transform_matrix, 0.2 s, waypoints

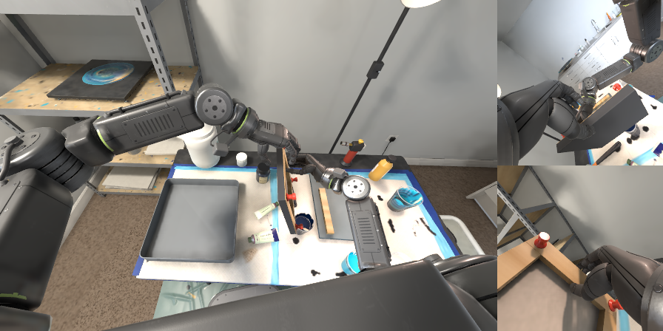R 455 -200 277, 23 93 -28, 97 -24 0, 24, tips 12 26 104, 18 64 108, 3 61 106, -11 62 102, -23 66 92. L 384 -134 407, -6 -27 -96, 24 93 -28, 41, tips 13 -12 105, 18 -66 106, 3 -66 105, -10 -67 102, -23 -68 92. Base. Head -10 53. Camera 120 -9 754, 60 -11 -79, -18 -98 0
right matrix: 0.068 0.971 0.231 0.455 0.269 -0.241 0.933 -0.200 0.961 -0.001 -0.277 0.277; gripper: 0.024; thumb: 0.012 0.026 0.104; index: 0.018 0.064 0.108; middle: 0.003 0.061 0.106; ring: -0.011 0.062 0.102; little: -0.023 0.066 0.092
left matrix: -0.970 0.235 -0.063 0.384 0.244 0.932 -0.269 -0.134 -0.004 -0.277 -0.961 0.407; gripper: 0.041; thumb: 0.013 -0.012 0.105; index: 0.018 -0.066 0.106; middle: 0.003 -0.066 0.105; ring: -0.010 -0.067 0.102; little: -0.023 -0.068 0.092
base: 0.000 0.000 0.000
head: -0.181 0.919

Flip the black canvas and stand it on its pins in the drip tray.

right matrix: 0.071 0.971 0.230 0.455 0.267 -0.241 0.933 -0.200 0.961 -0.005 -0.277 0.277; gripper: 0.009; thumb: 0.015 0.053 0.091; index: 0.018 0.062 0.108; middle: 0.004 0.038 0.095; ring: -0.010 0.060 0.101
left matrix: -0.967 0.237 -0.088 0.387 0.252 0.933 -0.257 -0.140 0.021 -0.271 -0.962 0.384; thumb: 0.013 -0.013 0.105; index: 0.018 -0.065 0.106; middle: 0.003 -0.065 0.105; ring: -0.010 -0.066 0.102
